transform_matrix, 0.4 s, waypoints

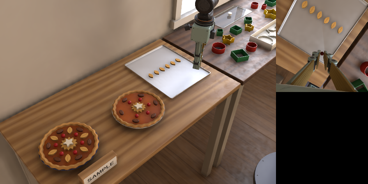R 242 -653 72, 0 0 -100, -91 -42 0, 15. Camera 1292 67 998, -49 -55 -67, -74 67 -1
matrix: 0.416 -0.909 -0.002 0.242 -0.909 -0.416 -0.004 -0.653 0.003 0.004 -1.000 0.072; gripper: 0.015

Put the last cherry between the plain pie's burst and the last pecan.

matrix: 0.560 -0.828 -0.003 0.337 -0.828 -0.560 0.003 -0.655 -0.004 0.001 -1.000 0.105; gripper: 0.013
